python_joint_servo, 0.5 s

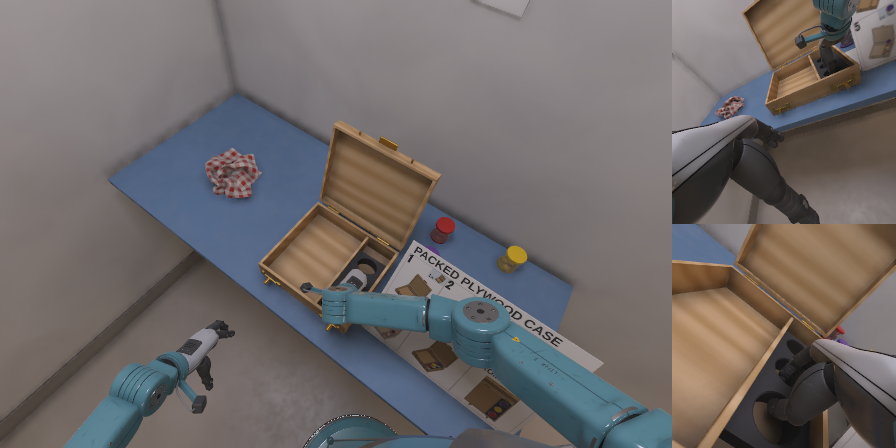R joints 58 -7 -96 52 25 -84 125, 499 -6 30, 8 5 -100, 67 -74 2, 19, tips 14 28 124, 21 60 126, 4 62 125. L joints -4 68 -22 112 62 -37 9, 364 324 92, -9 -15 -98, -93 36 3, 96, tips 15 12 123, 21 -106 124, 4 -106 125. Torso joints 425. Base. Camera 165 136 922, 52 -14 -84, -17 -98 6
right.servo_j([1.007, -0.131, -1.670, 0.909, 0.435, -1.467, 2.190])
right.gripper.move(0.019)
right.move_thumb(0.014, 0.028, 0.124)
right.move_index(0.021, 0.060, 0.126)
right.move_middle(0.004, 0.062, 0.125)
left.servo_j([-0.067, 1.182, -0.391, 1.954, 1.076, -0.644, 0.164])
left.gripper.move(0.096)
left.move_thumb(0.015, 0.012, 0.123)
left.move_index(0.021, -0.106, 0.124)
left.move_middle(0.004, -0.106, 0.125)
torso.move(0.425)
base.move(0.000, 0.000, 0.000)

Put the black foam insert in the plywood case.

right.servo_j([1.007, -0.132, -1.671, 0.907, 0.435, -1.466, 2.190])
right.gripper.move(0.043)
right.move_thumb(0.015, 0.016, 0.124)
right.move_index(0.021, 0.077, 0.125)
right.move_middle(0.004, 0.076, 0.125)
